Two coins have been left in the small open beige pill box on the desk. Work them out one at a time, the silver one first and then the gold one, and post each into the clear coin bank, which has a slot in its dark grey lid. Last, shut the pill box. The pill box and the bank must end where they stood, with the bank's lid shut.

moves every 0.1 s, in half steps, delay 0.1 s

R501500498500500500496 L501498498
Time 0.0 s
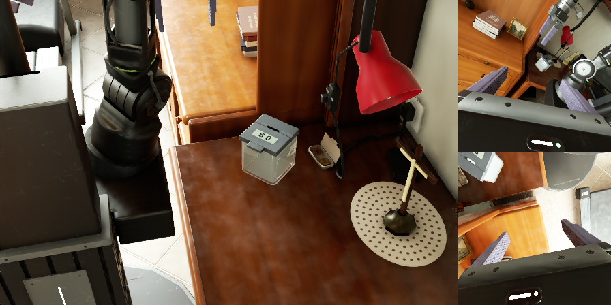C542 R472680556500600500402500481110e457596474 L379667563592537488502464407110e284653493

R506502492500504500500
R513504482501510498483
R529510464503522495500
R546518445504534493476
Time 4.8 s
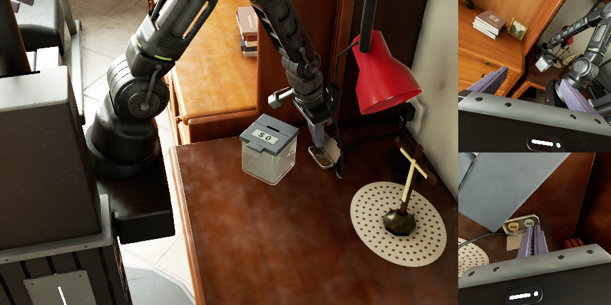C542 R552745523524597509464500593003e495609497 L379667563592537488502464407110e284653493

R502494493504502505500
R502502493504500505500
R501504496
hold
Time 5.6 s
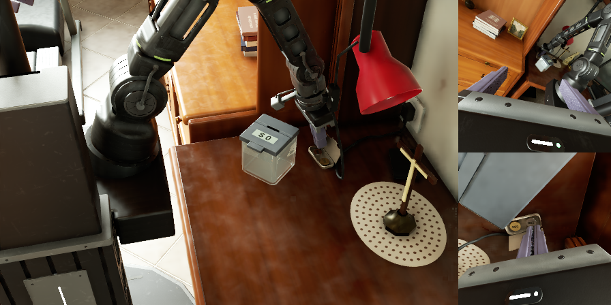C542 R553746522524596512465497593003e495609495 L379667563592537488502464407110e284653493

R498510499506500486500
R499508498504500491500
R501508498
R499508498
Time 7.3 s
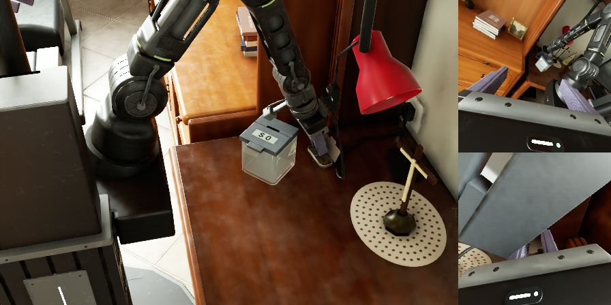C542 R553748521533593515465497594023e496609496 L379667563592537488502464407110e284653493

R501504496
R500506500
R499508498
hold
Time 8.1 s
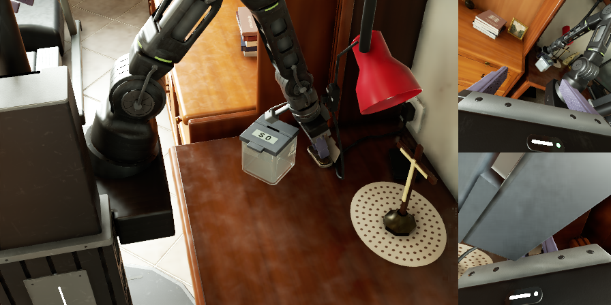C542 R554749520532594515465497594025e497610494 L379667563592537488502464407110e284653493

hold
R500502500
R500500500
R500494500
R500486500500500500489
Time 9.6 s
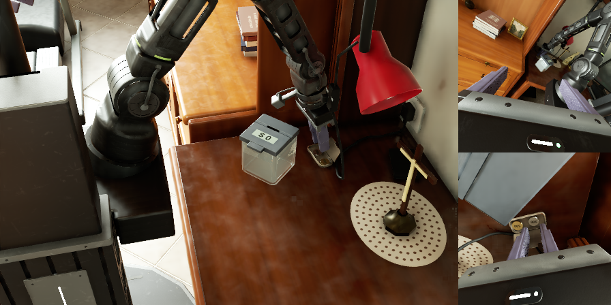C542 R553745521522597508465500594024e495609497 L379667563592537488502464407110e284653493

R499512498505500488500
R498512499506498486500
R498510501506498484500
R498508501505500490500
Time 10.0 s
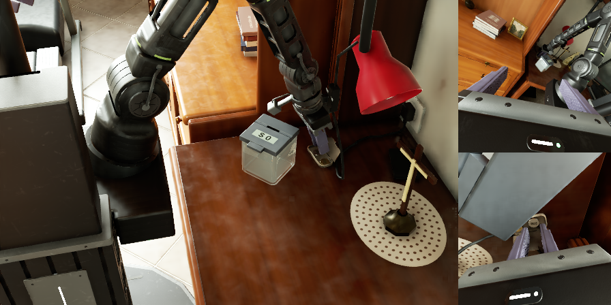C542 R553747521529595511464500593024e495609497 L379667563592537488502464407110e284653493

R498506501
R499508496
R499508498
hold
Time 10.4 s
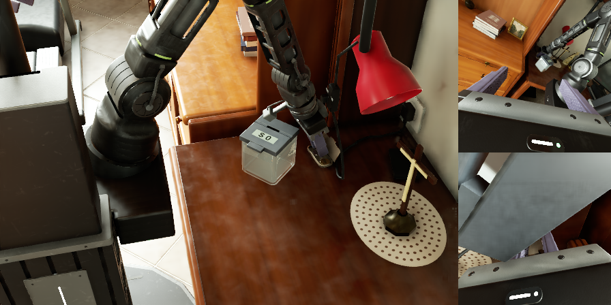C542 R553750521533593513464500593024e496610499 L379667563592537488502464407110e284653493

R499500498
R499500498500500500497
hold
hold
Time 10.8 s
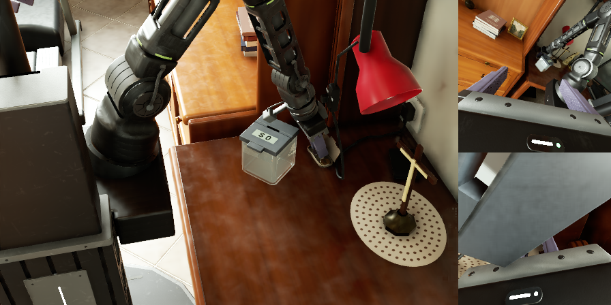C542 R553750521533593513464500593024e496610499 L379667563592537488502464407110e284653493

R500500500500500500497
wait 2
R499500498500500500496
R499500498500500500509
hold
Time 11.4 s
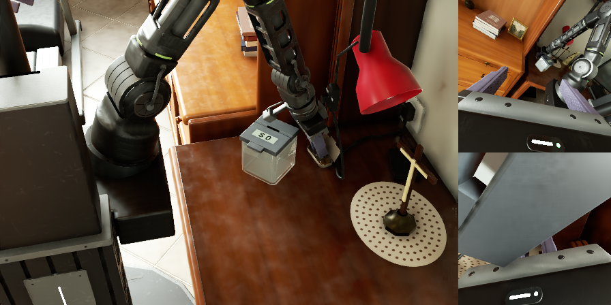C542 R553750521533593513464500593022e496610500 L379667563592537488502464407110e284653493

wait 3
R500488500500498500500
R498474499500496500500
R491454498499492502500
R483440499497488505500
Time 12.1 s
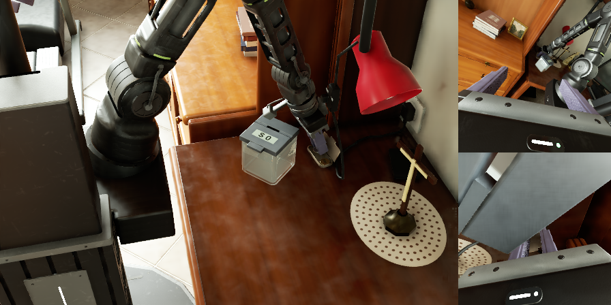C542 R553746521533594513462500593022e494608498 L379667563592537488502464407110e284653493

R473434500496478507500
R463432502495468510500
R456430505493462510500e429470498
R449426504491458513500e425474499
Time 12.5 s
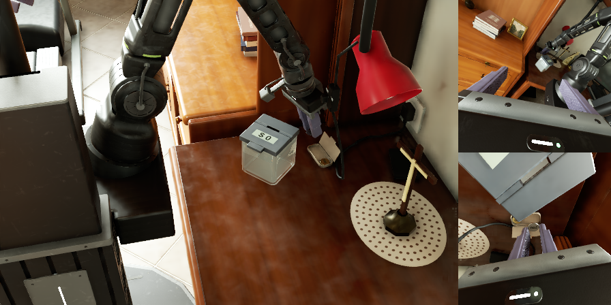C542 R545729521524596515442501582022e477599493 L379667563592537488502464407110e284653493

R442432502491458513500
R436444502493462512500
R444466500495472510500
R465494500495484506500
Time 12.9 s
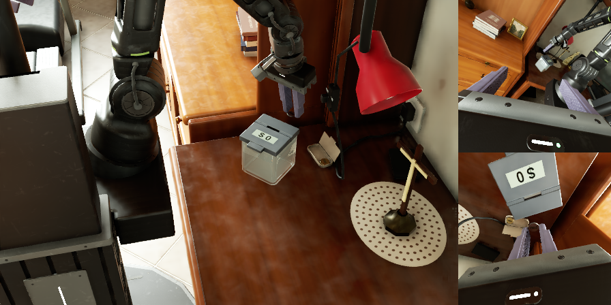C542 R533718522513598515424500565022e465596492 L379667563592537488502464407110e284653493

R485512500499492502500
R496510501
hold
hold
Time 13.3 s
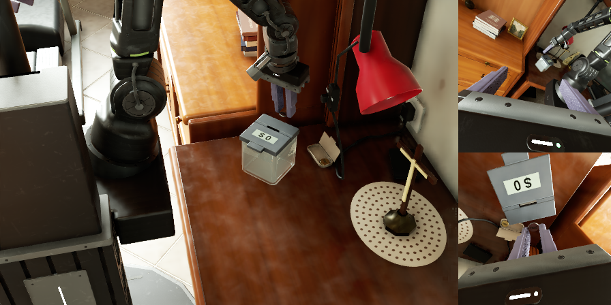C542 R530719522510598514420500560022e464596491 L379667563592537488502464407110e284653493

R501506496
R501514496
R501518498
R501516498
R499512498
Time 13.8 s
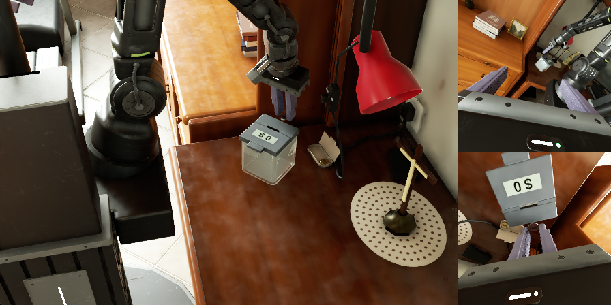C542 R530722522510598514420500560022e466596491 L379667563592537488502464407110e284653493

R499510498
R499510498
R499508498
R499504498
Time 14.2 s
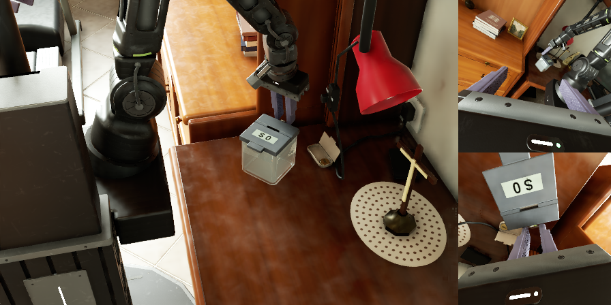C542 R530724522510598514420500560022e468597491 L379667563592537488502464407110e284653493

R499500498
R502490501
R502480501498500501500
R497468497496500501500
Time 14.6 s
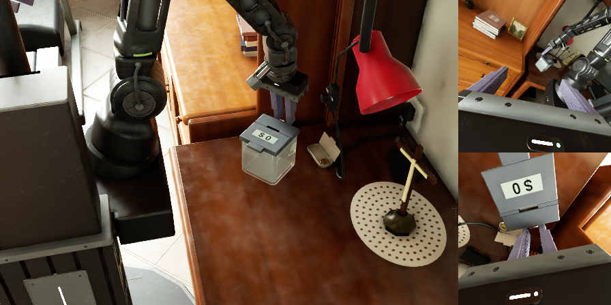C542 R530724522510598514420500560022e467596491 L379667563592537488502464407110e284653493

R492462486495500504500
R481474472488500510500
R472492462482500516500
R476500467483500513500
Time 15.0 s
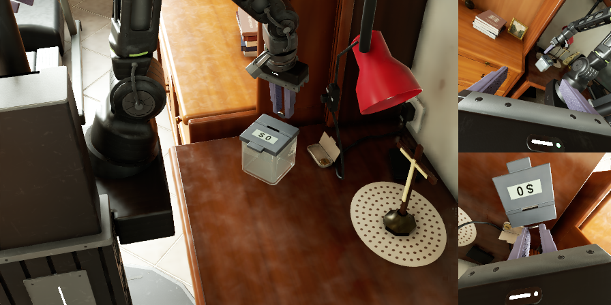C542 R528718519507599509420500560022e463596491 L379667563592537488502464407110e284653493

R485502477488500508500
hold
R499500496499500502500
hold
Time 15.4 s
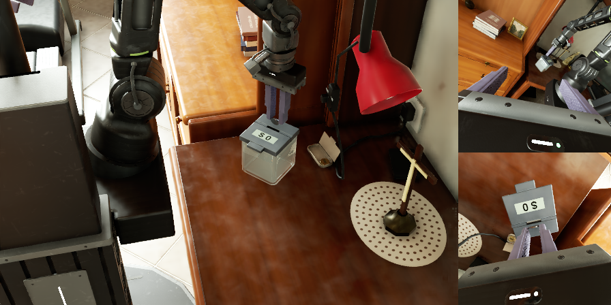C542 R524718514500600500420501560022e463596492 L379667563592537488502464407110e284653493

hold
R496502495
R491504490502500499500e489498505
R493504492
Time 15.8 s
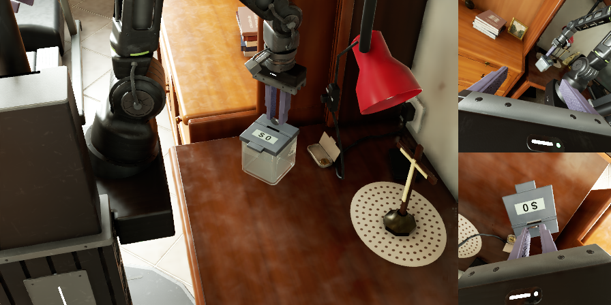C542 R524718514500600499420500560022e463596492 L379667563592537488502464407110e284653493

R499506496
R500510500
R500512500
R502512499
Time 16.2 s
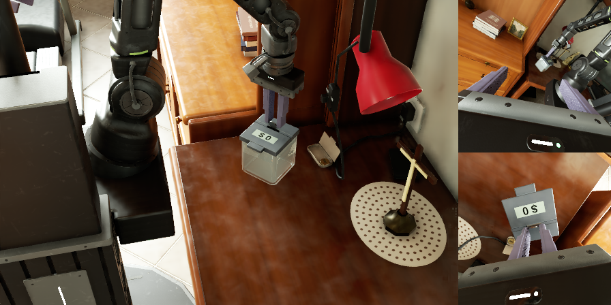C542 R523720513500600500420500560022e463596493 L379667563592537488502464407110e284653493

R502510499
hold
R499502498500500500510
R499500498500500500507
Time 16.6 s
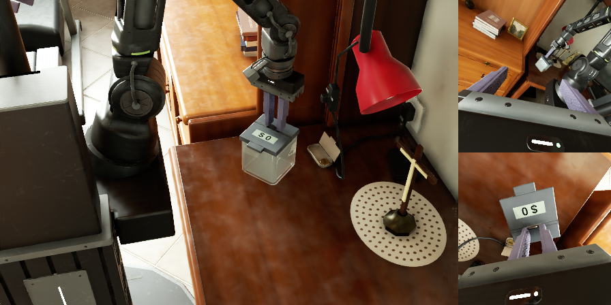C542 R523722513500600500420500560022e465596493 L379667563592537488502464407110e284653493

hold
hold
hold
hold
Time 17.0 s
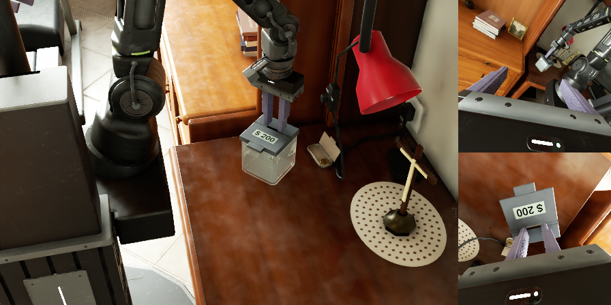C542 R523722513500600500420500560029e465596493 L379667563592537488502464407110e284653493

hold
hold
hold
hold
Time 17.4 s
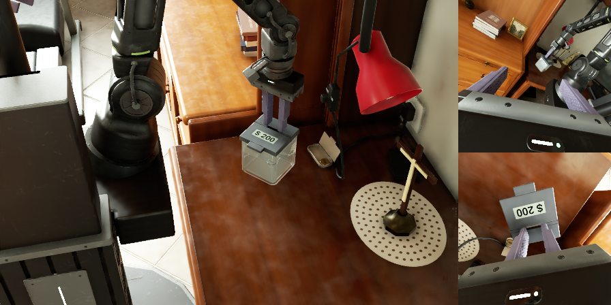C542 R523722513500600500420500560029e465596493 L379667563592537488502464407110e284653493

R502488499
R509476504501504498493
R534472515503514495500
R560478526502524491485
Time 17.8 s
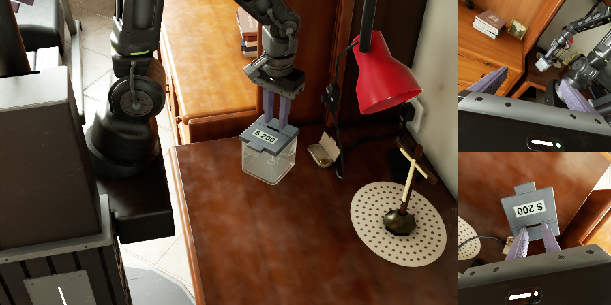C542 R525719514501600501422501562029e464596493 L379667563592537488502464407110e284653493

R576508532503530489500
R583538528505536488480
R581556508504538486500
R575564486504536486490
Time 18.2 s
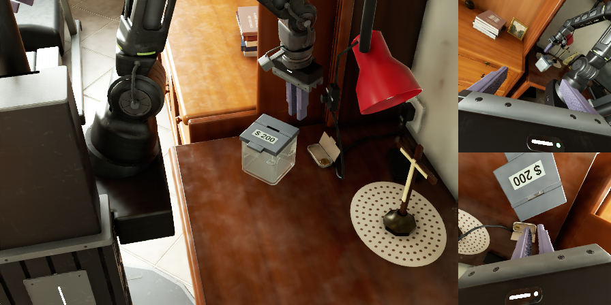C542 R542723520509600501440504580007e479600494 L379667563592537488503464407110e284653493

R564564471504534486500
R551560462504532486500
R535554469504522491500
R519550478501510496500
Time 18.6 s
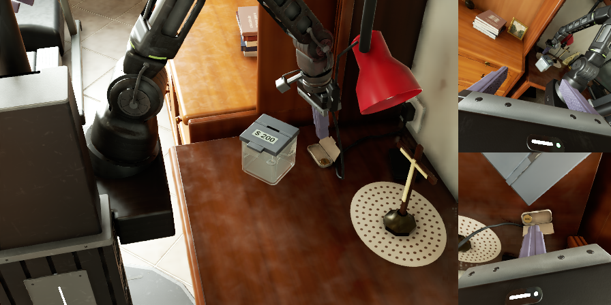C542 R555737514518598501462506592000e492606493 L379667563592537488503464407110e284653493

R509540487
R503528495501502498500
R499514498
hold
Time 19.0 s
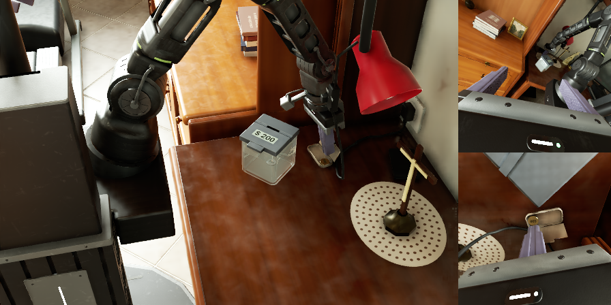C542 R557744513520598501464506593000e497609493 L379667563592537488503464407110e284653493

hold
hold
R499502498501500496500
R499506498504498491500
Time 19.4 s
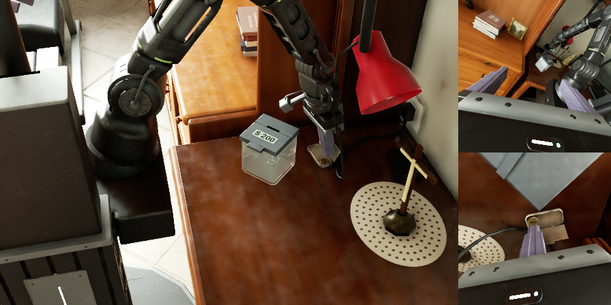C542 R557745513520598501465507593000e497610493 L379667563592537488502464407110e284653493

R499508498508498485500
R499510498511498480500
R498510501511498482500
R498506501509498489500
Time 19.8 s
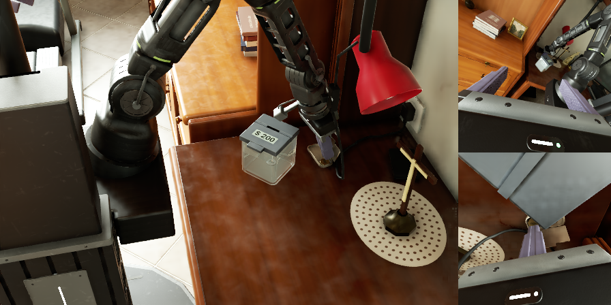C542 R557747512530595506464506593000e496609494 L379667563592537488502464407110e284653493

R499506498505500494500
R499506498
R500506500
R499506498
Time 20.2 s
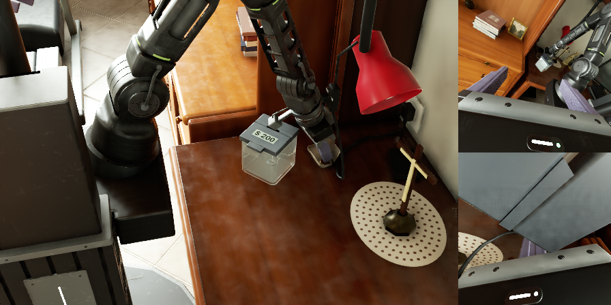C542 R556749513535593510464503593000e496609497 L379667563592537488503464407110e284653493

hold
R499502498500500500520
hold
hold
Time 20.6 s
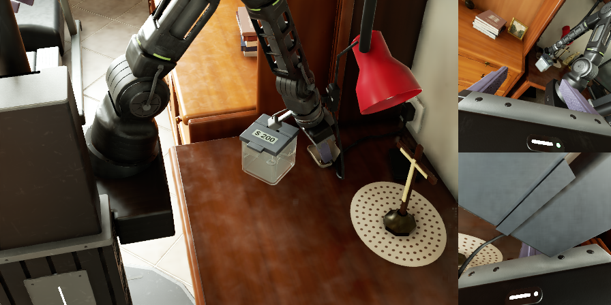C542 R556749513535593510464503593000e496610497 L379667563592537488502464407110e284653493

hold
hold
hold
hold
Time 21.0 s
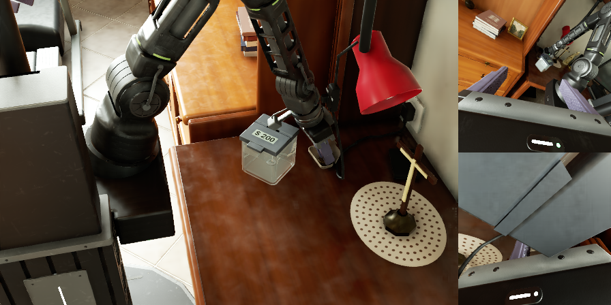C542 R556749513535593511464503593020e496610497 L379667563592537488502464407110e284653493

R501496496
R501490496498500501500
R498490499497500505500
R499490502498500509507e503498468
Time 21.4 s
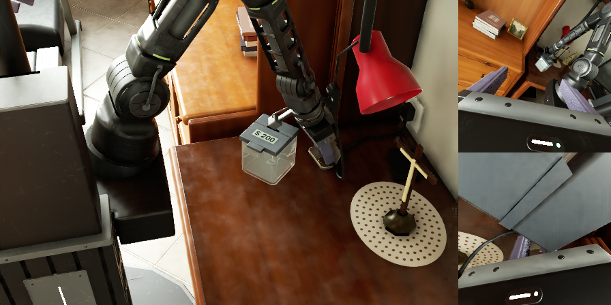C542 R556748513534594509464504593020e496609496 L379667563592537488502464407110e284653493

R502486499495500512500e506500463
R501482504493500519509e505502474
R498486507493500519500
R495490510496500516500
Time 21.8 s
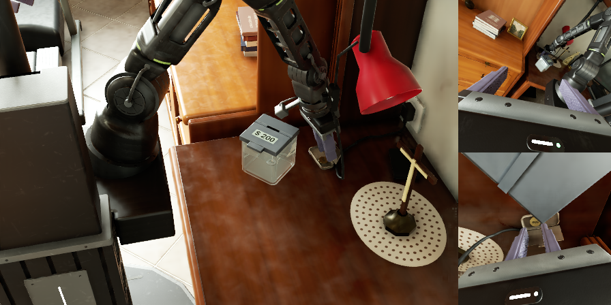C542 R556745513524597505464504593029e496609491 L379667563592537488502464407110e284653493

R497494505498500509500
hold
hold
R499502498503500495500
